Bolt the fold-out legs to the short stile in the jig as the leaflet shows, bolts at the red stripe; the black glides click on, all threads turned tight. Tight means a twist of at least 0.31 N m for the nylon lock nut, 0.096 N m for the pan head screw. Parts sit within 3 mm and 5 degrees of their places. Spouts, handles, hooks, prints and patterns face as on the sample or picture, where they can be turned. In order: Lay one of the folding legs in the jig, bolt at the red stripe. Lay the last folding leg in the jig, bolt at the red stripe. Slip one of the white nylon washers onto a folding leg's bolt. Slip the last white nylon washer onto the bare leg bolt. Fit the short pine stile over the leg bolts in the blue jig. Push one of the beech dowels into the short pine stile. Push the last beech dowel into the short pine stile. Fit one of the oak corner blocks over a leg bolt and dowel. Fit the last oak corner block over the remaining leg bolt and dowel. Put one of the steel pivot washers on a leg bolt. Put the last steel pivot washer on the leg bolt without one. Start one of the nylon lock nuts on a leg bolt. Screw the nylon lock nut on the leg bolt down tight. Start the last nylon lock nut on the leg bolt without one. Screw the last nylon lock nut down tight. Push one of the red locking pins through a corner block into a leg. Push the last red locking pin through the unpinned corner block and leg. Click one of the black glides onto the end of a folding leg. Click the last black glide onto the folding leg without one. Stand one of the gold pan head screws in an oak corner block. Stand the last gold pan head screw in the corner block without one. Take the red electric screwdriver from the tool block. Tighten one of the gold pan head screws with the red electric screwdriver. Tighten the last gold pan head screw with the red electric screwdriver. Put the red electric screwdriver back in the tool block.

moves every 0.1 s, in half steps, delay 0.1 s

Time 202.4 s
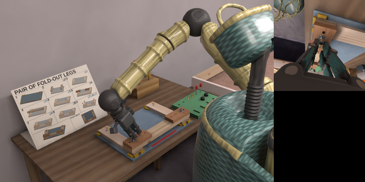C528 R491689516538588528441500581014e561582555

R503502495502554502500
R501502494502554500500
R501502494500554500500
R501502494500556500500
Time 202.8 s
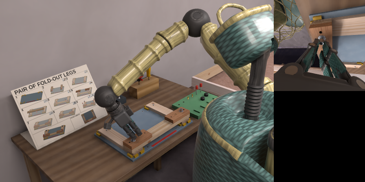C528 R492690515546588512477499597014e561582556

R501500494500556500500
R499500494502554500500
R499500494502554500500
R499500494500550500500
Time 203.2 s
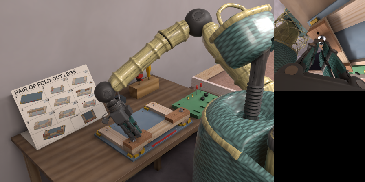C528 R492690514547588493517499599014e564582558

R499500496500532500500
hold
hold
R500502500501466506510
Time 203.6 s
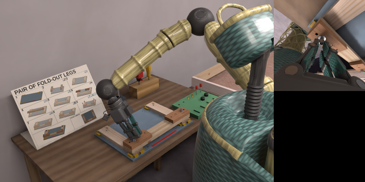C528 R492690513545588487531498595014e566582559

R501504504501434513506
R499504506500420516500
R499502506498418516500
R497502505497418514500
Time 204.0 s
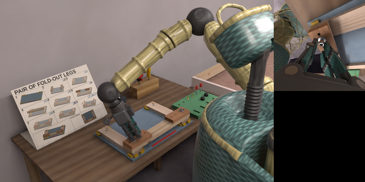C528 R492690514537593509478499598020e566582559

R497504505495418513500
R495504503491420512500
R495502503489420512500
R495502503490420510500
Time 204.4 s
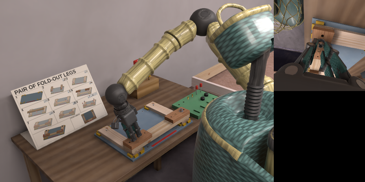C528 R491691515518596520427500568020e571585565

R496502501488420508500
R496502499487420505500
R497502497485420505500
R497502497484420500500
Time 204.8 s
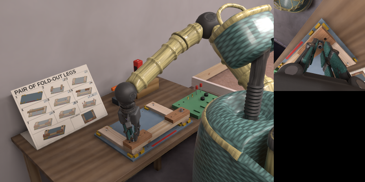C528 R490691515502599517401500515020e579592574

R497502497484418498500
R498502498484418496500
R501502496485420494500
R499500496487420493500
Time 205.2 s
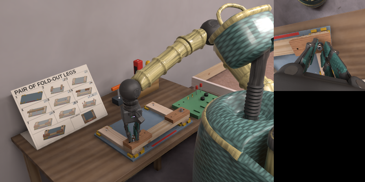C528 R489691514498600505410500456020e584603581

R498500498491420494500
R500500498495420495500
R502500498498418498500
R500500498500420500500
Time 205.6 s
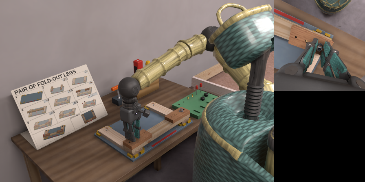C528 R489691514500600500450500413020e585610585

R500500500500424500500
R500500500500452500500
hold
hold
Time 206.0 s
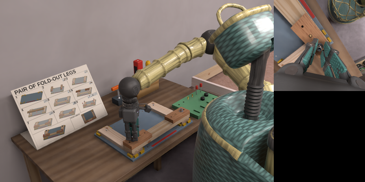C528 R489691514499600500484500401020e585614586

R498500500500500498500
hold
R500500500500500500500
R502500498500508500480
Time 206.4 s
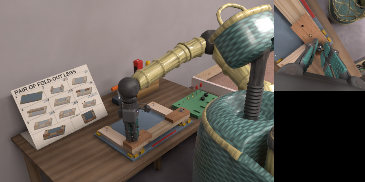C528 R489692514500600500484500401020e584614586

R500500500500544500500
R500502500500584500500e500480492
R500500498500604500500
R500500498500610500500
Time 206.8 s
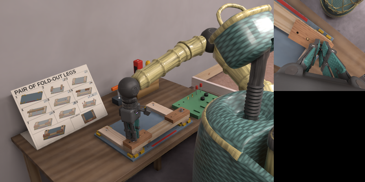C528 R489692514500600500438500422010e585610584

R500500498500610500500
R500500498502608500500
R500500500502608500500e500464484
R500500500500608500500
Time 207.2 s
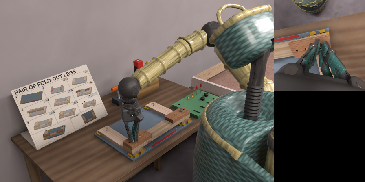C528 R489692514500600500400500491009e585601581

R500500500500608500500
R500500498502610500500
R500500498502610500500
R500500500500608500500
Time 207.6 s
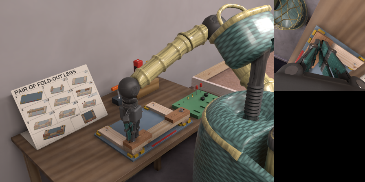C528 R489692514500600500424500565009e585592576

R500500500500608500500
R500500498502608500500
R500500498502610500500
R500500500500610500500
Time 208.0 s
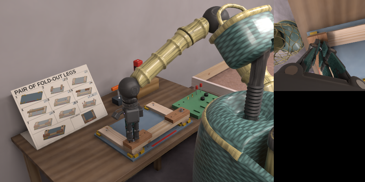C528 R489692514500600500494500600009e584581568

R500500500500608500500
R500500498502608500500
R500500498502608500500
R500500498500608500500
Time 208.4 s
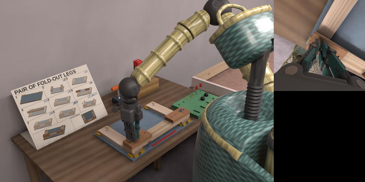C528 R489692514499600500568501574009e582569558

R500500500500608500500
R500500500500608498500
R500500498500608498500
R500500498502608500500
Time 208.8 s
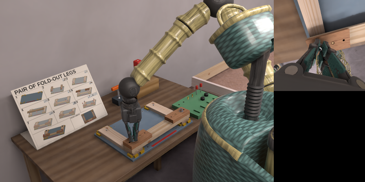C528 R489692514500600499600500503009e579558544

R500500498502608500500
R498500500500602498500e475454412
R498498500500564498500
R500498500502524500500
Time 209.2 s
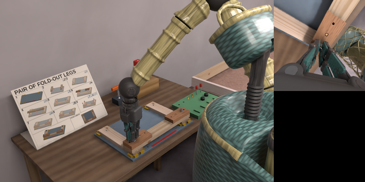C528 R489692514500600500580500440009e575549528

hold
hold
hold
hold
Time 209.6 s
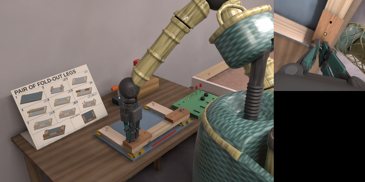C528 R489692514500600500579500439009e575549527

hold
hold
hold
R500498498500454500510
R500496498500408498500
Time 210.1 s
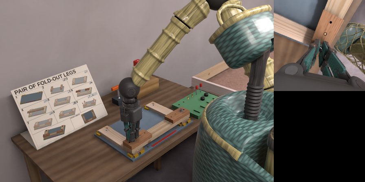C528 R489692514500600500586500449009e576550530

R502498500500388498500
R500498500498386500500
R500498498498386500500e522558585
R500498500500388500500
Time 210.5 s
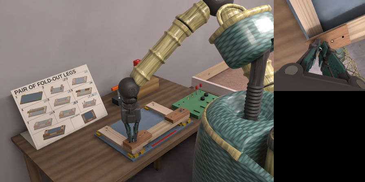C528 R489692514500600500596500529017e580562549

R500498498500388500500
R500502498498388500500
R500502500498388500500
R500502500500388500500
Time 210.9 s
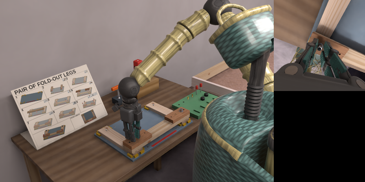C528 R489692514500600500543500590019e583575563

R500500498500388500500
R500500500500388500500e506550538
R500500500500388500500
R500500500500390500500
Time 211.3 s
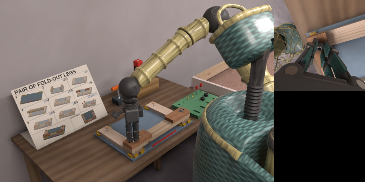C528 R489692514500600500462500593019e585586572

R500502500500390498500
R500502500500392498500
R498500498500392500500
R500500498500392500500
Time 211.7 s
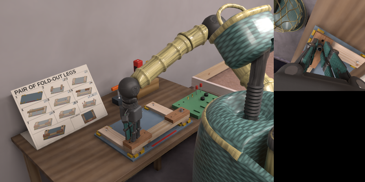C528 R489692514500600500407500537019e585597579

R500500500500394500500
R500500500500394498500
R500500500500394498500
R500500498500394500500
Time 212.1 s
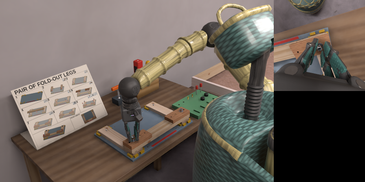C528 R489692514500600500408500460019e585605583

R500500500498392500500
R500500500500392500500
R498500500500392500500
R500502498500394498500
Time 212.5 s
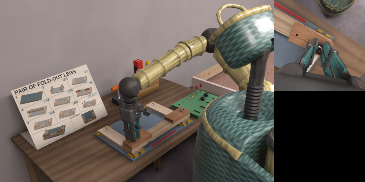C528 R489692514500600500464500407019e585613586

R500500500500414498500
R500500500500454500500
hold
hold
